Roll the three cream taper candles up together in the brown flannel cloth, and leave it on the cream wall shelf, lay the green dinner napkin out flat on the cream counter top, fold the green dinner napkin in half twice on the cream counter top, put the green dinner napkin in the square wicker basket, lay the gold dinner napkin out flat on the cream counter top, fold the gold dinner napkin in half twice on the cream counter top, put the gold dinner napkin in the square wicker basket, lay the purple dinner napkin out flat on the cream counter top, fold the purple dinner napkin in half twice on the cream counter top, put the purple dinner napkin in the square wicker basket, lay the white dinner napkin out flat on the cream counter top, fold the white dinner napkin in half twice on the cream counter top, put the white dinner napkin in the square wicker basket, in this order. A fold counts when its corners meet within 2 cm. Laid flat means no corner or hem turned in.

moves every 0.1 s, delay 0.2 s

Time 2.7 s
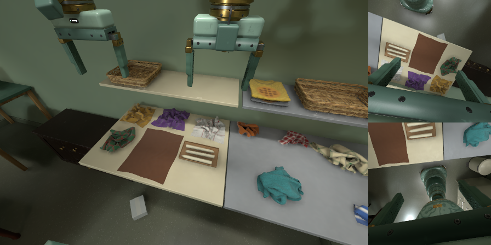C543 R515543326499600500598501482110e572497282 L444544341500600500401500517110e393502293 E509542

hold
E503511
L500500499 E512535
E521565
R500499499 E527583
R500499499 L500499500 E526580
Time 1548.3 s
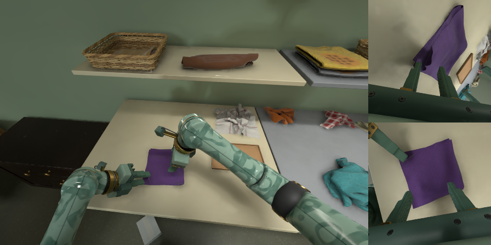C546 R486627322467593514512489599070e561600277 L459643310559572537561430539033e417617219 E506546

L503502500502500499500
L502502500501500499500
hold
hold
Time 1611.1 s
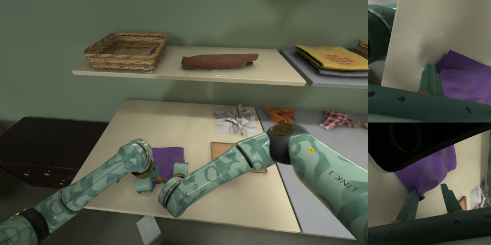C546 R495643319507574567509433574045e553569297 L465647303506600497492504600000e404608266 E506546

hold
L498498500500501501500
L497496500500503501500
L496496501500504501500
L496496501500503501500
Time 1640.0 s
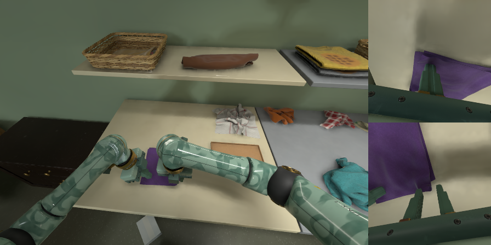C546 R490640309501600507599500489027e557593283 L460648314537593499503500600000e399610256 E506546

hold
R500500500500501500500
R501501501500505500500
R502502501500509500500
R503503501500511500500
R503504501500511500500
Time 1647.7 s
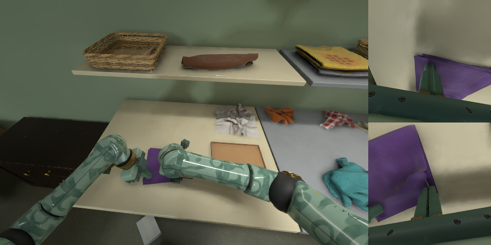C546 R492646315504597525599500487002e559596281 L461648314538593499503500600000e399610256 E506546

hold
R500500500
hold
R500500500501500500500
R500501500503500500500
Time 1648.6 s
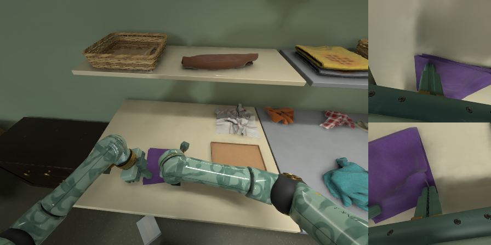C546 R492647316504595532599500488002e559597280 L461648314538593499503500600000e399610256 E506546

R501504500504500499500
R501504500503500499500 L499501500
L499498500
L499493501e500499503
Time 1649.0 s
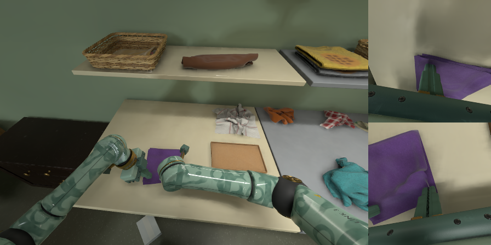C546 R492647316504592539599500489002e560598279 L461648314538593499503500600000e399610257 E506546

L500487502e499497506
L500484502e496495508
R501504500500500500500 L500485502e496495508
L501488502499501500500
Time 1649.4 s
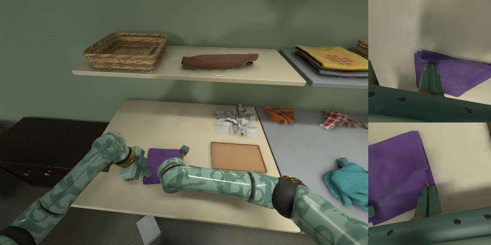C546 R492647316505591541599500489002e560598279 L460644314538593499503500600000e399609258 E506546

L502492504499504499500
L504496507499507497500
L507498511499510495500
L510497514499512494500
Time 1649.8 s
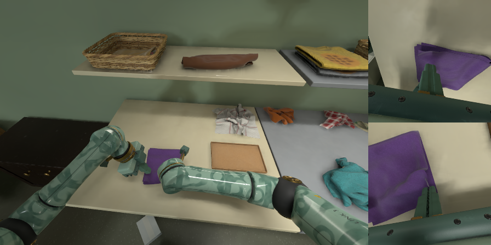C546 R492647316504591541599500489002e560598279 L461640316538592497506500600000e397607262 E506546

L512497517499513494500
L513498518499514495500
L515498517499514494500
L515498516498514494500e521497522
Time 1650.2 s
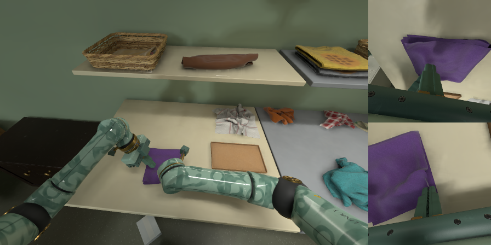C546 R492647316504591541599500489002e560598279 L465639322545589488525501597000e401606269 E506546

L514498514498513494500
L514498511499513494500
L514499507499512495500
L515499505499511497500
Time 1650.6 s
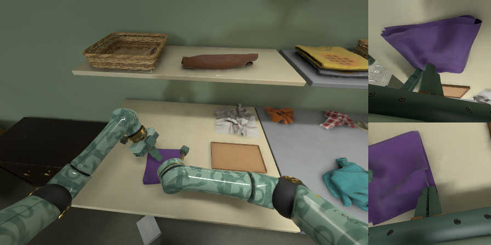C546 R492647316504591541599500489002e560598279 L472639329549584475544501590000e410604279 E506546

L517499504498510497500
L519499503498510497500
L519499502498510497500
L516500502498509498500
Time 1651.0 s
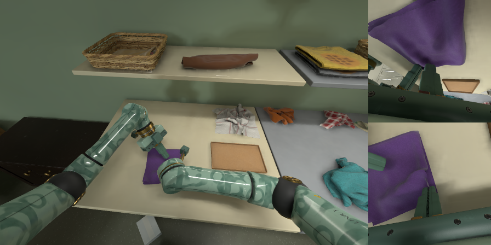C546 R492647316504591541599500489002e560598279 L479638331548580464559500581000e418602286 E506546

L512500501499507498500
L508499501499506498500
hold
hold
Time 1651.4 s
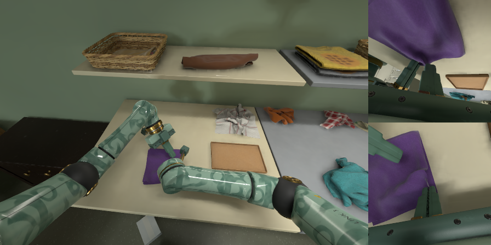C546 R492647316504591541599500489002e560598279 L485638331546577456569500573000e425599291 E506546

L500500500500500500500
L500500500
hold
L501501501
R501503500 L503503503
L506504506
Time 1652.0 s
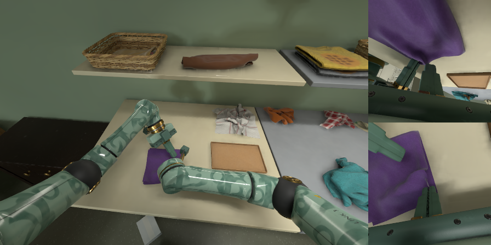C546 R492647316504591541599500489002e560598279 L486638331546577455570500571000e427598292 E506546

L508504506
L507505505
L506506504
L504507502
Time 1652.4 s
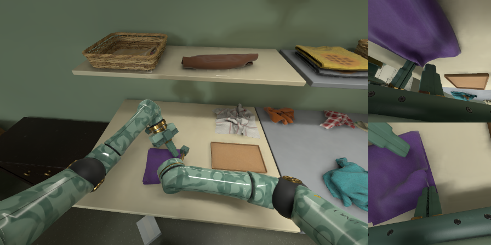C546 R492647316504591541599500489002e560598279 L488640333546576455570500571000e430597294 E506546

L503508500
L502509500
L501510500
L501510500
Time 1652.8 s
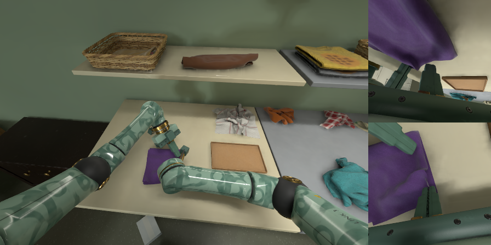C546 R492647316504591541599500489002e560598279 L490643334546577455570500571000e434597294 E506546

L501509500
L501506500
L501504500
L500502501
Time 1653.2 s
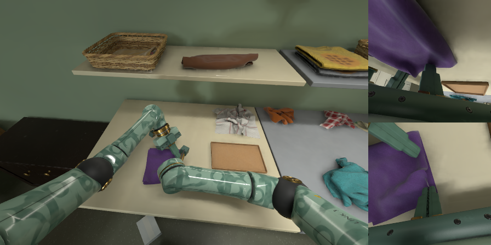C546 R492647316504591541599500489002e560598279 L490647334546576455570500571000e435597294 E506546

L500501502
L500501503
L500501504
L500501505
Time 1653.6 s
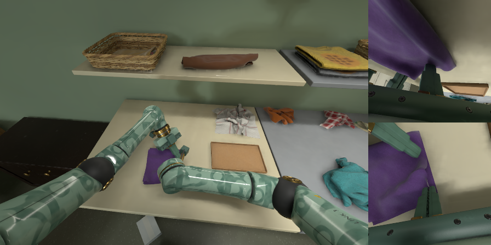C546 R492647316504591541599500489002e560598279 L490648335546576455570500571000e436597294 E506546

L501501506
L501501507
L501501507
L500501507
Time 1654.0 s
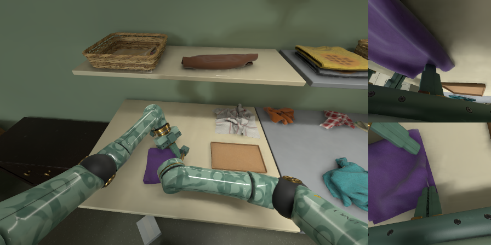C546 R492647316504591541599500489002e560598279 L491648337546576455570500571000e438595296 E506546

L500501507
L500501506
L500501505
L500501504
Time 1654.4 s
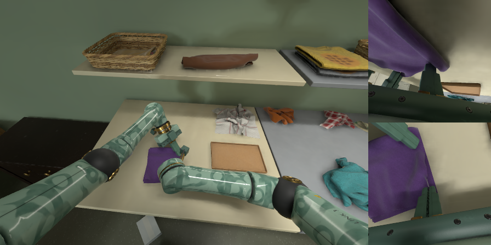C546 R492647316504591541599500489002e560598279 L491648339546576455570500571000e440592298 E506546

R501503500 L500501503
hold
hold
hold
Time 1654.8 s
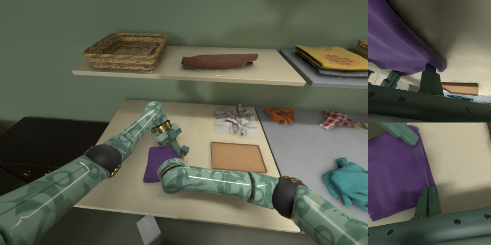C546 R492647316504591541599500489002e560598279 L491648341546576454570500571000e442590300 E506546

hold
L500498501
L499494501
L499490501
L500488500
L500489499
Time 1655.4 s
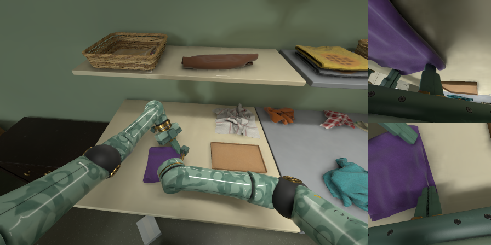C546 R492647316504591541599500489002e560598279 L491646341546577455570500571000e441590299 E506546

L499491499
L499495501501495500500
L500498503502490500500
L501499505502486499500e490515487
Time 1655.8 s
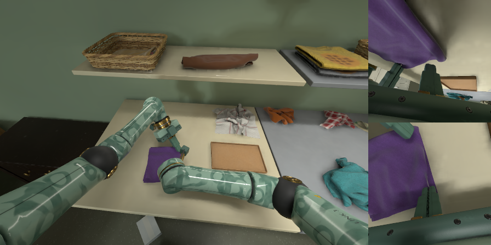C546 R492647316504591541599500489002e560598279 L491642341546577456569500572000e439591299 E506546

L501499507502483499500
L501499507503482499500
L501500507503482500500
L500500507502484500500
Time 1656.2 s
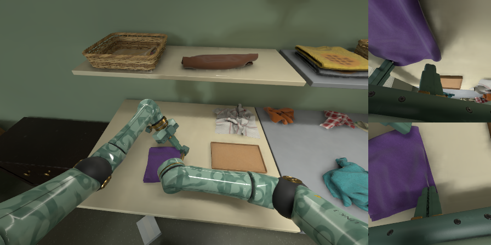C546 R492647316504591541599500489002e560598279 L491642343555578470552497586000e434597294 E506546

L500500506502488499500
L501501504502493499500
L501503503
L501505502
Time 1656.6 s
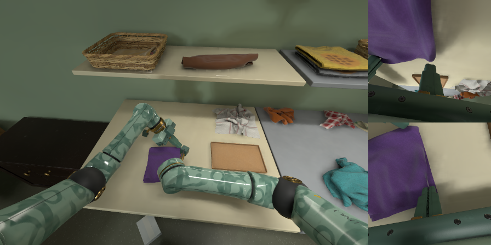C546 R492647316504591541599500489002e560598279 L491642346560578485533493594000e430602289 E506546

L501507502
L500508502
L500508502
L501508502
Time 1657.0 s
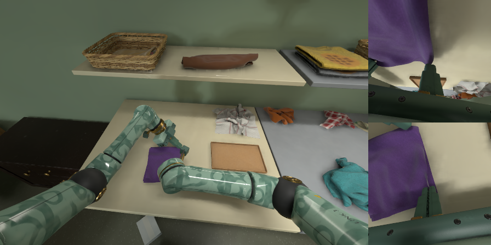C546 R492647316504591541599500489002e560598279 L491644347560578486532493594000e431602288 E506546

L501507501
L500505501
L500504500
L500502500
